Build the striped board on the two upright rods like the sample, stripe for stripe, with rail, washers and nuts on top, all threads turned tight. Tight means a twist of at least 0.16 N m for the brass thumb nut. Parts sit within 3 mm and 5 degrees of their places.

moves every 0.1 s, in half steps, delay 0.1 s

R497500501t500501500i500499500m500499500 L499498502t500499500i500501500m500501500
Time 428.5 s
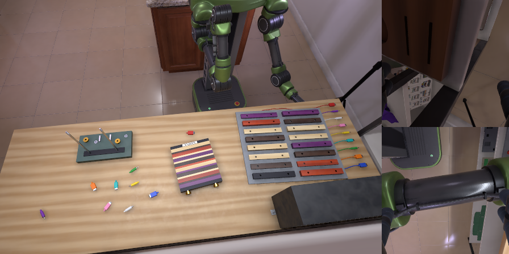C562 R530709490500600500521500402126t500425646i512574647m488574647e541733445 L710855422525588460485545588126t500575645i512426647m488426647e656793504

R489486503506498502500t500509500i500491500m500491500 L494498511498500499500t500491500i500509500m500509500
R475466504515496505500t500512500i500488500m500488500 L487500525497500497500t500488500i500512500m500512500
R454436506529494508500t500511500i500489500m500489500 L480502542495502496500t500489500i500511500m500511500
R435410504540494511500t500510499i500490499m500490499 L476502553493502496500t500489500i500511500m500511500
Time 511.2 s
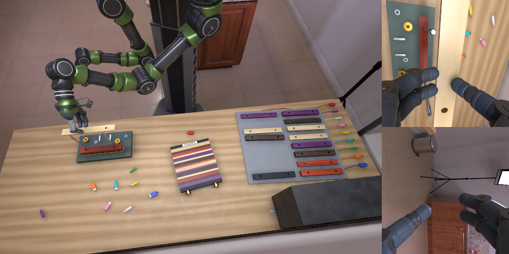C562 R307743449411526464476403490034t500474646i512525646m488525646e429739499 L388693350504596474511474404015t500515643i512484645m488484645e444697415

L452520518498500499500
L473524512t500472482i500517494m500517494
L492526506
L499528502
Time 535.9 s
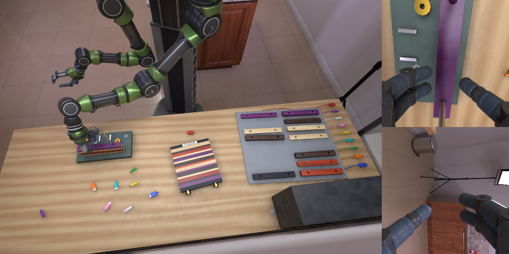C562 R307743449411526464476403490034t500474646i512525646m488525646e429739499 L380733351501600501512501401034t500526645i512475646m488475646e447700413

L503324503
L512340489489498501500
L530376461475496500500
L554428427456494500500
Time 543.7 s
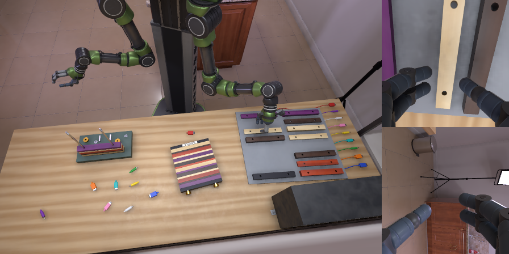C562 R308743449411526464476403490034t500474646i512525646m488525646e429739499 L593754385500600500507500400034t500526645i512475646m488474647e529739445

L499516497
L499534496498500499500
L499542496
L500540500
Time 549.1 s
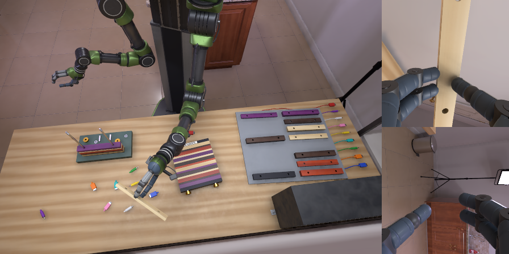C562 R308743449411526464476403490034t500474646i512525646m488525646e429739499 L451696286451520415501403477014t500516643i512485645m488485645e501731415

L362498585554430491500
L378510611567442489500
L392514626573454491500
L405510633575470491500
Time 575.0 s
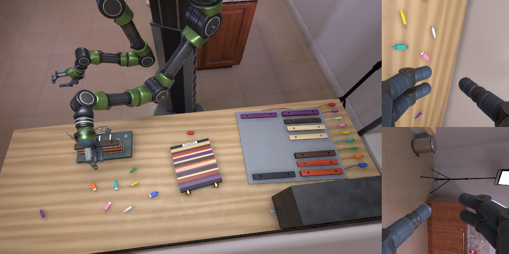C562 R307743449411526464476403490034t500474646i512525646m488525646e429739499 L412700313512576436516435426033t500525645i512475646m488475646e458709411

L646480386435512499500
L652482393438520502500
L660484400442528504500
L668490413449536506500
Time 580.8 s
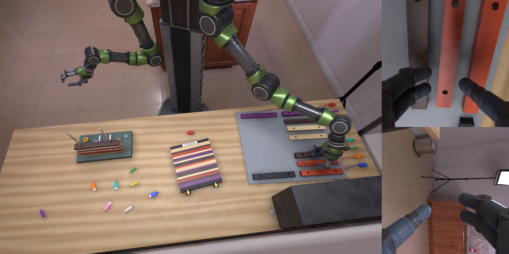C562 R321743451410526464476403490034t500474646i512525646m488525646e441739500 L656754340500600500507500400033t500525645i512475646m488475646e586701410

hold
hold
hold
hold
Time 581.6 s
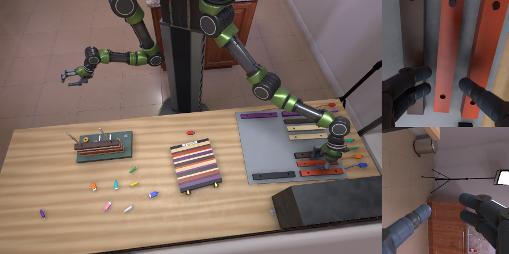C562 R320743451411526464476403490034t500474646i512525646m488525646e441739500 L656757339500600500507500400033t500525645i512475646m488475646e587700410

L499536502
L499532504
L499520504t500501501
hold
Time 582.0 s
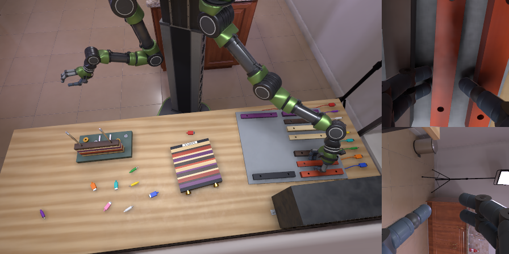C562 R320743451411526464476403490034t500474646i512525646m488525646e441739500 L656764338500600500507500400033t500525645i512475646m488475646e588698409

Li500500501
L499504502
hold
hold
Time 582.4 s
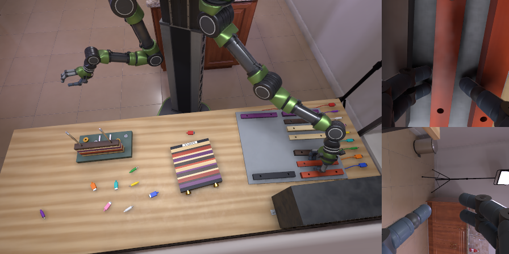C562 R320743451411526464476403490034t500474646i512525646m488525646e441739500 L656764338500600500507500400034t500526646i512475647m488475646e588698409

L499504504
Lt500495500i500506500m500504501
hold
Lt500494500m500504500
Lt500495500i500506500m500506500
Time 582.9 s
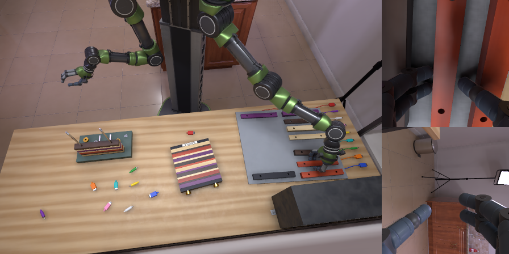C562 R320743451411526464476403490034t500474646i512525646m488525646e441739500 L657764338500600500507500400029t500523646i512478647m488477647e588698409

Lt500499500i500501500
Lt500498499i500502499m500501499
Lt500486495i500510497m500509497
Lt500474489i500519493m500518493
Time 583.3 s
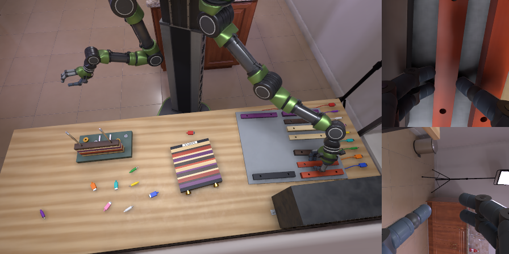C562 R320743451411526464476403490034t500474646i512525646m488525646e441739500 L657764338500600500507500400025t500522646i512479647m488480647e588698409

Lt500468483i500526489m500525490
Lm500525489
L497486503
L497462503t500476487m500523490
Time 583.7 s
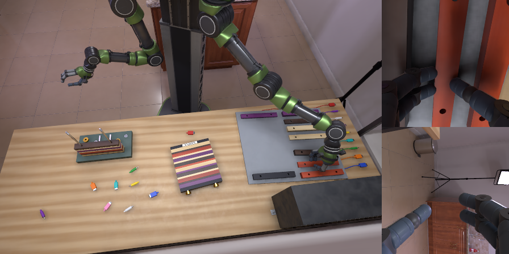C562 R320743451411526464476403490034t500474646i512525646m488525646e441739500 L657763338500600499507499400015t500514642i512482646m488482646e588698409

L494422498482496503500i500522491
L489382490453490508500t500473485i500520492m500519492
L472362484427488509500
L452350473414490505500
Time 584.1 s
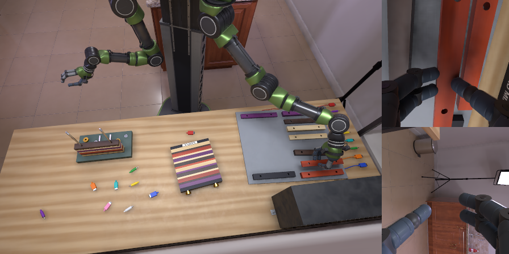C562 R320743451411526464476403490034t500474646i512525646m488525646e441739500 L655747336498598478512479403014t500515643i512484645m488484645e584707415

L430350464410496497500
L413354456415500489500
L400362452423502483500
L391368447431502479500
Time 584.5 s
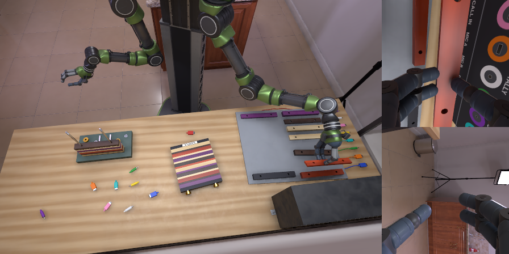C562 R320743451411526464476403490034t500474646i512525646m488525646e441739500 L642722327503576435510435425014t500515643i512484645m488484645e573721424

L384376442438502477500
L380382437443498475500
L375388433446496471500
L369396431450492473500
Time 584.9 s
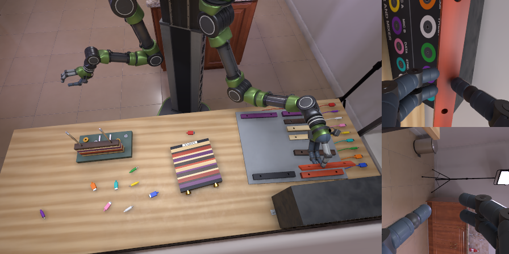C562 R320743451411526464476403490034t500474646i512525646m488525646e441739500 L625704317512552415500415448014t500515643i512484645m488484645e563727425

L365402430454488472500t500472484i500519493m500518494
L359410430458482473500
L355416430462478475500
L349424435466476476500
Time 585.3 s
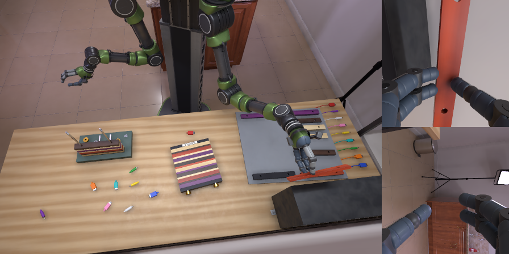C562 R320743451411526464476403490034t500474646i512525646m488525646e441739500 L603687304525525407488405471014t500515643i512484645m488484645e550732424

L343432441471474480500
L338442448474472483500
L331448456479472487500
L325456467484472490500
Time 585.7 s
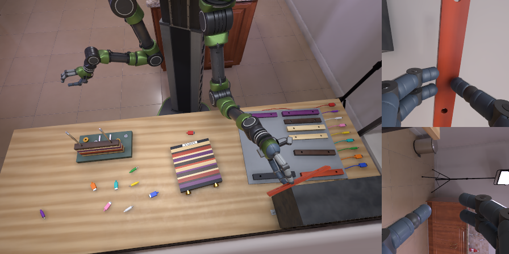C562 R320743451411526464476403490034t500474646i512525646m488525646e441739500 L576676293542505409480403485014t500515643i512484645m488484645e538732419

L324464479489474494500
L322474491492474499500
L323482500495476503500
L320490509500478506500
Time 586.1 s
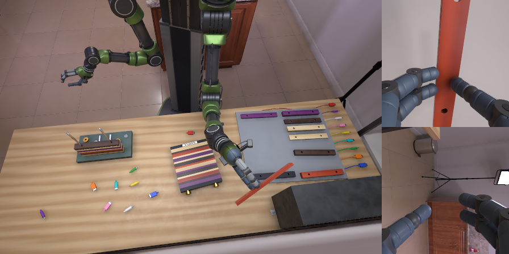C562 R320743451411526464476403490034t500474646i512525646m488525646e441739500 L546670289556498417479403488014t500515643i512484645m488484645e525730413

L321496518506482508500
L323502525511484512500
L327510533514488515500
L329514540517490518500
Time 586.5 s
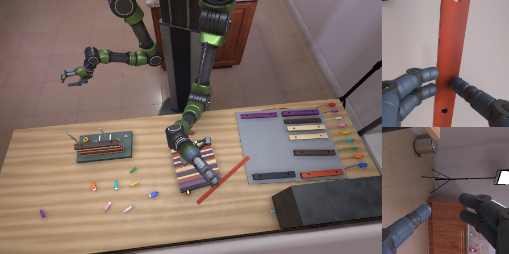C562 R320743451411526464476403490034t500474646i512525646m488525646e441739500 L515670291565504424486402483014t500515643i512484645m488484645e509726409

L331520545520494522500
L334524550526496523500t500472483
L336530555530500525500
L339532560533504526500
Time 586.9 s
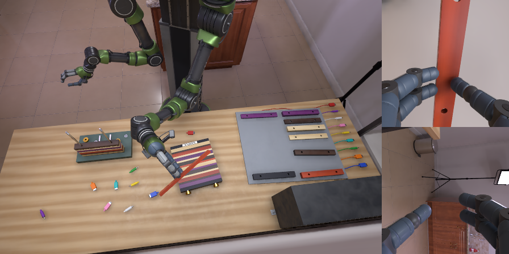C562 R320743451411526464476403490034t500474646i512525646m488525646e442739500 L486674299566522428499404470014t500515643i512484645m488484646e493721407

L342534563535508527500
L344536568539510528500
L347536571542514527500
L349536574544516527500
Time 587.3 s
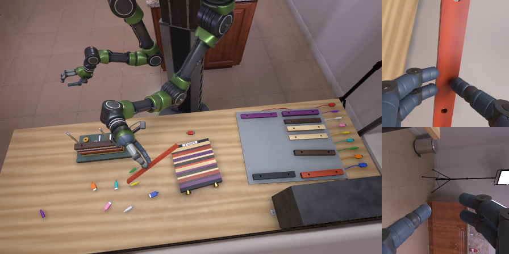C562 R320743451411526464476403490034t500474646i512525646m488525646e442739500 L458681310558546433512414451015t500515643i512483645m488483646e479713409

L351534579545520530500
L354530582549522531500
L355526586550524534500
L358520590550526534500
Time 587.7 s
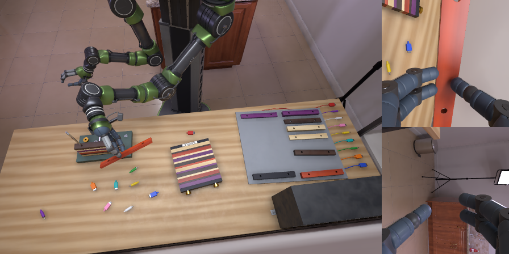C562 R320743451411526464476403490034t500474646i512525646m488525646e442739500 L431688323540572443518433428015t500515643i512483646m488483646e466705412

L361516593549528535500
L367508595549530535500
L382504587544526534500
L406500572533520526500
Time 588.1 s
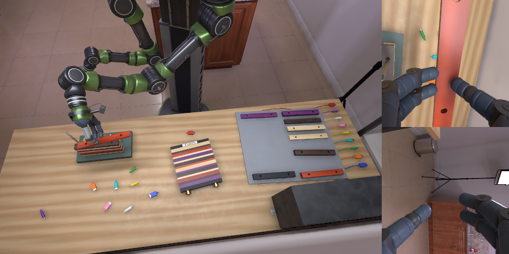C562 R320743451411526464476403490034t500474646i512525646m488525646e442739500 L406691339516592463515461409015t500515643i512483646m488483646e457695414

L437500549521512518500
L468500527
L490498511504502506500
hold
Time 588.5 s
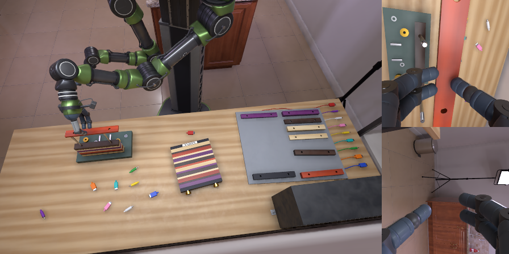C562 R320743451411526464476403490034t500474646i512525646m488525646e442739500 L394692348504596474512474404015t500515643i512483646m488483646e452690415

hold
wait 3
L504498499
L508498501t500472482i500519493m500518493
hold
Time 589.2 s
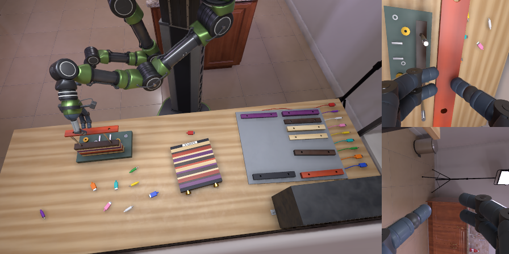C562 R320743451411526464476403490034t500474646i512525646m488525646e442739500 L394692347503597474512474404015t500515643i512483646m488483646e453690415

hold
hold
L504498501
hold
hold
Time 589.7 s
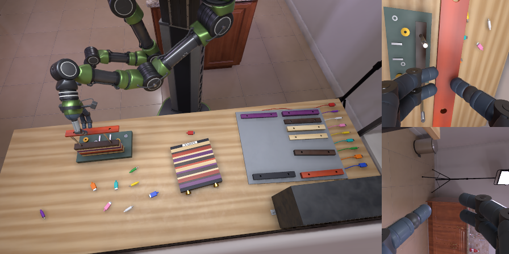C562 R320743451411526464476403490034t500474646i512525646m488525646e442739500 L395692347503597474512474404015t500515643i512483646m488483646e453691415

L489502507
L468506515
L446512522
L432514526
L437518525
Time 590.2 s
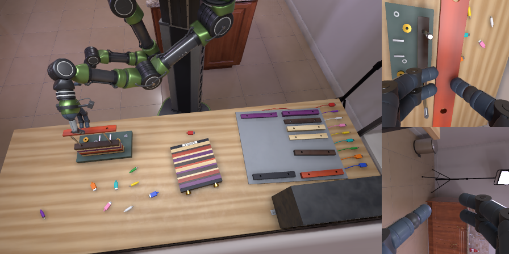C562 R320743451411526464476403490034t500474646i512525646m488525646e442739500 L390693349503597474512474404015t500515643i512483646m488483646e451688416

L456520519
L477524511
L492526504
L501528503
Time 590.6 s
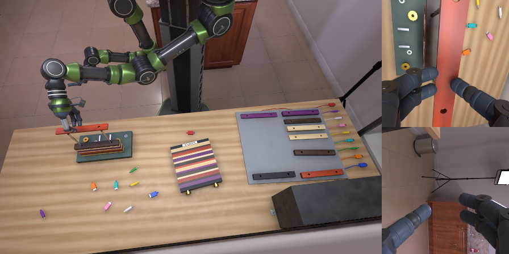C562 R320743451411526464476403490034t500474646i512525646m488525646e442739500 L381697352504597474512474404015t500515643i512483646m488483646e447684419

L504528501
L504528501
L502526501
L501520503
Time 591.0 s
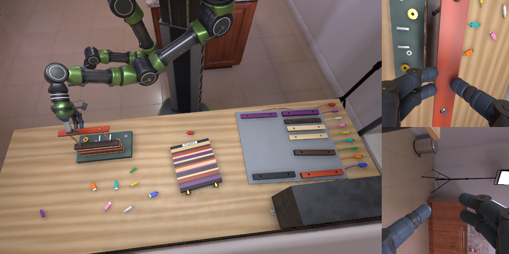C562 R320743451411526464476403490034t500474646i512525646m488525646e442739500 L381702352503597474512474404015t500515643i512483646m488483646e448686419

hold
hold
hold
L504500501
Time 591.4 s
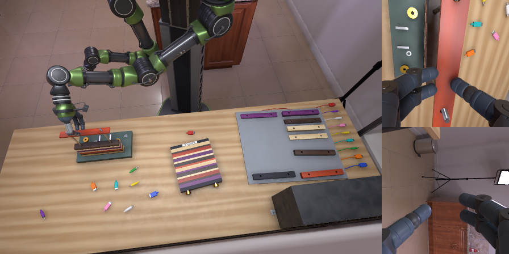C562 R320743451411526464476403490034t500474646i512525646m488525646e442739500 L380705352503597474512474404015t500515643i512483646m488483646e449687420

L504512499506502500500
L505526497512502502500
L505552497512500502500
R502498501 L504572499
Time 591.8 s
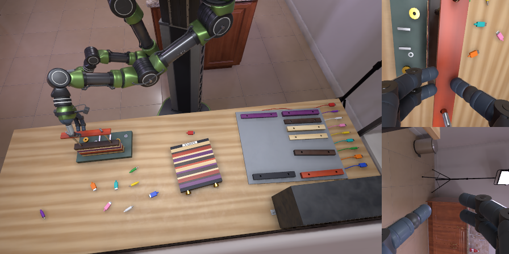C562 R320743451411526464476403490034t500474646i512525646m488525646e442739500 L380708352503598478511478403015t500515643i512483646m488483646e449687419

L504588501
L504592501
L503588503
L503578503
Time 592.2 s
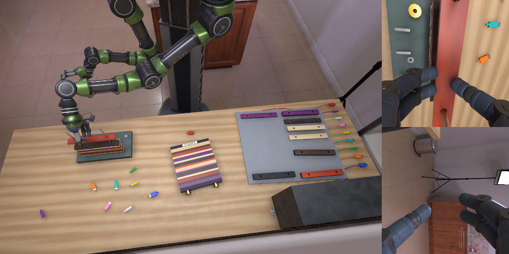C562 R320743451411526464476403490034t500474646i512525646m488525646e441739500 L381723352503598480512480403015t500515643i512483646m488483646e451691419

L504560501
L504544501
L504524501
hold
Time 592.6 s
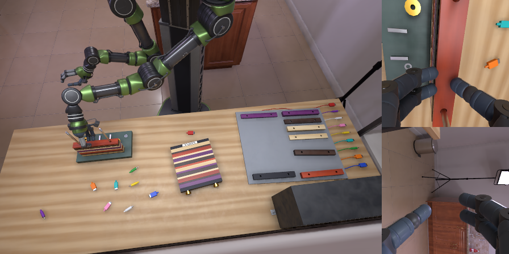C562 R320743451411526464476403490034t500474646i512525646m488525646e441739500 L381734352503598480512480403015t500515643i512483646m488483646e453695420

hold
Lt500478487i500515495m500514495
Lt500492497i500505499m500505499
Lt500501500i500499500m500499500
Lt500502500i500498500m500498500
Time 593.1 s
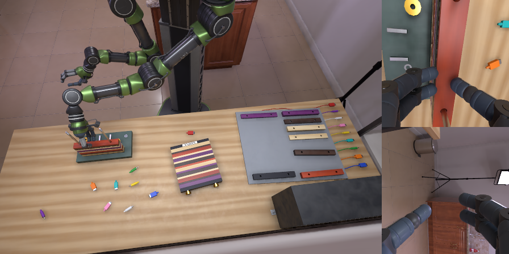C562 R320743451411526464476403490034t500474646i512525646m488525646e441739500 L381734352503598480512480403015t500515643i512483646m488483646e453695420

Lt500503500i500496500m500496500
Lt500504500i500496500m500496500
Lt500508501i500495500m500495500
Lt500511502
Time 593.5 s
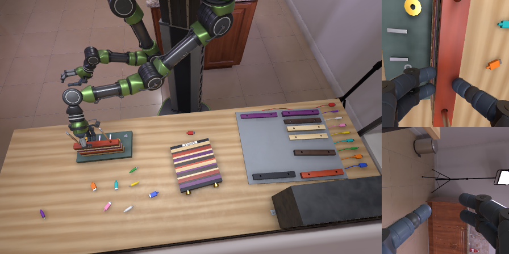C562 R320743451411526464476403490034t500474646i512525646m488525646e441739500 L381734352503598480512480403022t500518643i512479646m488479646e453695420

Lt500511503i500497500
Lt500506502
L502494501t500500501m500499501
L502474501504502501500
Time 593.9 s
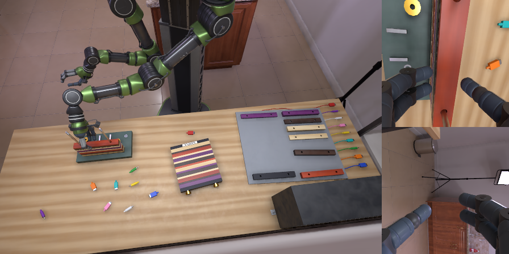C562 R320743451411526464476403490034t500474646i512525646m488525646e441739500 L381734352503598480512480403036t500528645i512476646m488476646e453695420

L504446501508500501500
L504412499515500501500
L504388499520500503500
L503372499522500503500
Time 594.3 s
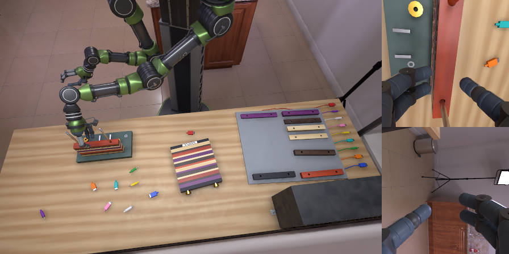C562 R320743451411526464476403490034t500474646i512525646m488525646e441739500 L381727352502599484511484402034t500527645i512475646m488475647e452692418

L503374499522500503500
L504394501518500502500
L504420501512500502500
L504452501508500501500
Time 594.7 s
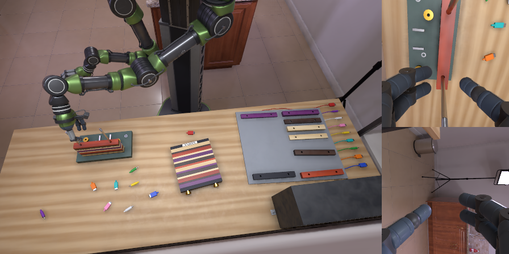C562 R320743451411526464476403490034t500474646i512525646m488525646e441739500 L381707352500600497512497401034t500526645i512475646m488475647e449680413

hold
hold
hold
L517492480487502496500
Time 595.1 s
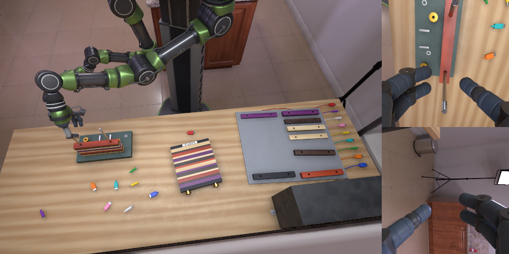C562 R320743451411526464476403490034t500474646i512525646m488525646e442739500 L381701352500600500512500401034t500526645i512475646m488475647e448675411

L536488455472502490500
L560494421453504484500
L580504394441504480500
L596510376435502480500
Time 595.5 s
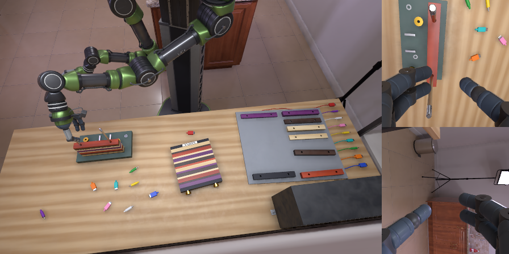C562 R319743451411526464476403490034t500474646i512525646m488525646e441739500 L385700345505599487510486401034t500526645i512475646m488475647e449679411

L606508371432502482500
L614502374434502484500
L619496377435504487500
L626490382436506489500
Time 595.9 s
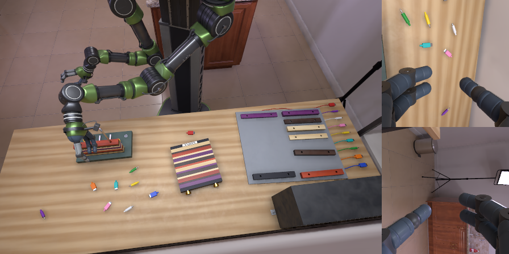C562 R320743451411526464476403490034t500474646i512525646m488525646e441739500 L405701319516583446504445416034t500526645i512475646m488475647e462699411

L631486386438508490500
L636484389441510493500
L641482395445514494500
L649484402448520497500
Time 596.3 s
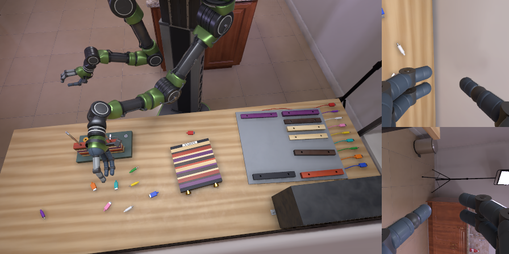C562 R320743451411526464476403490034t500474646i512525646m488525646e441739500 L424698301517561423498422438034t500526645i512475646m488475647e474710410

L654488410451526501500
L663496424459532503500
L668500434466536508500
L675508451475540511500
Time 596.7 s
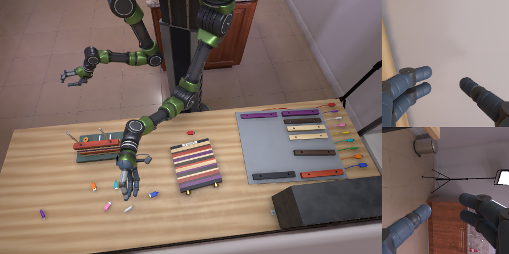C562 R320743451411526464476403490034t500474646i512525646m488525646e441739500 L450696284505536407491407463034t500526645i512475646m488475647e493722410

L678514467483542513500
L680520486493544515500
L678524505501542515500
L676526523508540513500
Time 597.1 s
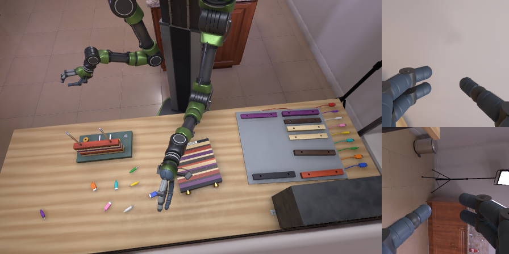C562 R320743451411526464476403490034t500474646i512525646m488525646e441739500 L480698277480525405490403477034t500526645i512475646m488475647e513729413

L673528537513536513500
L669530548517532512500
L664530557519528513500
L662532565522524510500
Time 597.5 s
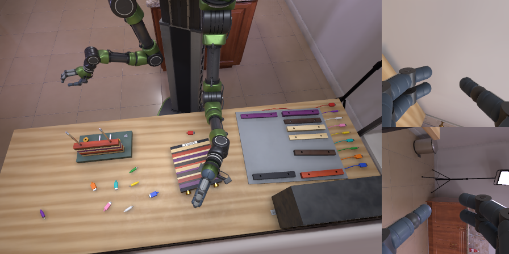C562 R320743451411526464476403490034t500474646i512525646m488525646e441739500 L509703282458528414492404472034t500526645i512475646m488475647e528732416

L660534570525520508500
L656534575528516505500
L652534581528512503500
L649536586529508501500
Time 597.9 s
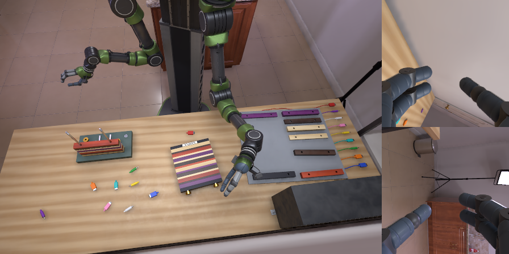C562 R320743451411526464476403490034t500474646i512525646m488525646e441739500 L537709293446537424493408460034t500526645i512475646m488475647e540732419

L648536587532504500500
L645538591533500496500
L642538592534498494500
L639540595534494492500
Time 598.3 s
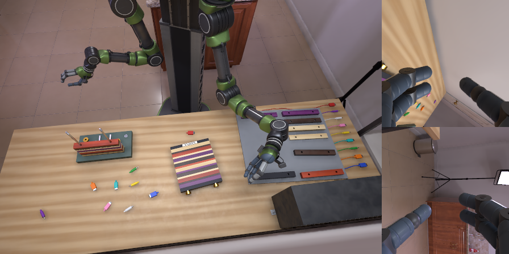C562 R320743451411526464476403490034t500474646i512525646m488525646e441739500 L563716308443549434493417445034t500526645i512475646m488475647e550731422

L638542597535492491500
L635542600535488489500
L633542601535486489500
L630544605536484487500
